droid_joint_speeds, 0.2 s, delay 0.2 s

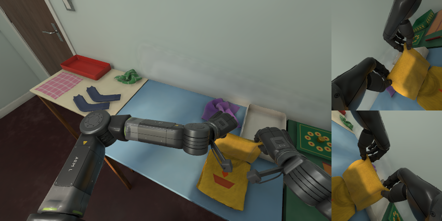R joints 95 49 -83 113 45 -55 42, 577 -134 219, 45 0 -89, 77 51 39, 4, tips 17 36 125, 23 55 127, 4 54 127, -12 47 122, -28 49 109. L joints 94 26 -82 106 36 -67 53, 575 -10 218, 45 0 -89, -77 50 -39, 3, tips 16 -37 124, 22 -57 127, 4 -54 127, -13 -47 122, -27 -49 110. Torso joints 242. Base. Camera 184 6 725, 57 34 -74, 46 -89 -5

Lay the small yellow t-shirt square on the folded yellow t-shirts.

[0.01, 0.08, -0.11, 0.21, -0.15, -0.04, 0.18, 1.00, 0.000, 0.000, 0.000, 0.000, 0.000, 0.000, 0.000, 0.000, 0.000, 0.000, 0.000, 0.000, 0.000, 0.000, 0.000, 0.00, 0.05, -0.11, 0.21, -0.13, -0.08, 0.16, 1.00, 0.000, 0.000, 0.000, 0.000, 0.000, 0.000, 0.000, 0.000, 0.000, 0.000, 0.000, 0.000, 0.000, 0.000, 0.000, 0.003, 0.000, 0.000, 0.00]
